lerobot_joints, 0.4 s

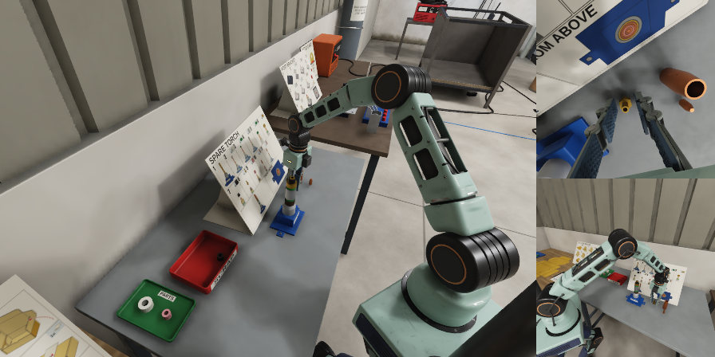R joints 11 48 15 85 -15 49 -14, 602 -9 29, 0 0 -100, 38 -92 0, 32. Torso joints 304. Base. Camera -54 491 721, 68 -40 -62, -49 -87 3
{"j1.pos": 11.1, "j2.pos": 48.2, "j3.pos": 15.2, "j4.pos": 84.8, "j5.pos": -14.7, "j6.pos": 48.8, "j7.pos": -13.6, "grip.pos": 23, "t1.pos": 303.6, "forward.pos": 0.0, "left.pos": 0.0, "turn_left.pos": 0.0}

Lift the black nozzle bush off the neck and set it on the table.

{"j1.pos": 11.4, "j2.pos": 45.5, "j3.pos": 15.8, "j4.pos": 84.4, "j5.pos": -13.9, "j6.pos": 51.7, "j7.pos": -14.1, "grip.pos": 23, "t1.pos": 303.7, "forward.pos": 0.1, "left.pos": 0.1, "turn_left.pos": 0.0}
